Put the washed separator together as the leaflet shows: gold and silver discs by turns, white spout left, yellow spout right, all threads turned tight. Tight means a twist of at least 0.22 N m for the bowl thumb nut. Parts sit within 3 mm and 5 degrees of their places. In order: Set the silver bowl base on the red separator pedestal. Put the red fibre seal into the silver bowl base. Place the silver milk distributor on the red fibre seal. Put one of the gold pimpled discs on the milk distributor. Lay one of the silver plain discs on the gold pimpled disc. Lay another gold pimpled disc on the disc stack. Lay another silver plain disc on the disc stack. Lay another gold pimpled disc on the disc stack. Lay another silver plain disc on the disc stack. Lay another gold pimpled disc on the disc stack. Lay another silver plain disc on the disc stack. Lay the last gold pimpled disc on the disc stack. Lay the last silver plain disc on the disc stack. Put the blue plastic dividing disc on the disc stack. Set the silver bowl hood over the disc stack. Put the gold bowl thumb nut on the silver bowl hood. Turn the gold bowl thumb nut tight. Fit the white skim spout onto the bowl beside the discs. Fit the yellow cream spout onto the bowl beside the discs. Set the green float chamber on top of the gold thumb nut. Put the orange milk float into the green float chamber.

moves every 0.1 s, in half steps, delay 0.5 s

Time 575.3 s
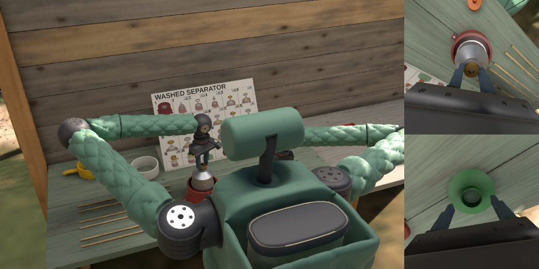C533 R588786600499600500600501503084e705706559 L498756582499600500415499448033e388678526

L501500498500610500500e501512504
L500500500500602500513
L501500498500566500500
hold
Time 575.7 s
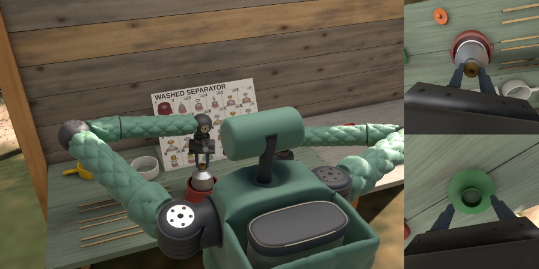C533 R588786600499600500600501503084e705706559 L498756582499600500403500526033e387680526

hold
L499496497503492499500
L499496497503456499500e503498503
L499496497500416500500
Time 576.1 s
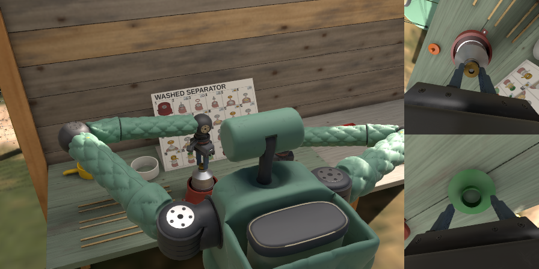C533 R588786600499600500600501503084e705707559 L498756582499600500440500580039e387682526

L499496497500396500500e506496506
L499498497500392500500
L499498497501394498500e505494504
L499498497501392498500
